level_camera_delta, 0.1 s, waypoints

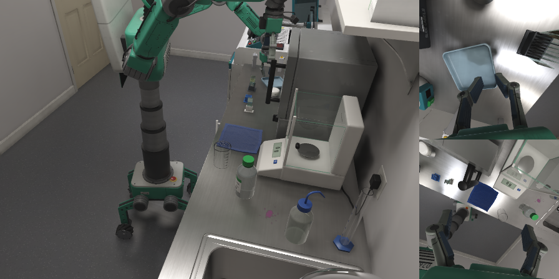R 230 461 1141, 0 100 0, 0 0 -100, 116. L 352 820 1712, 12 99 3, -97 12 -23, 25. Base. Camera 897, 1 61 79, 100 -2 0

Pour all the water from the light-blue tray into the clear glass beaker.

R500500500500500500500 L500513500500502500500
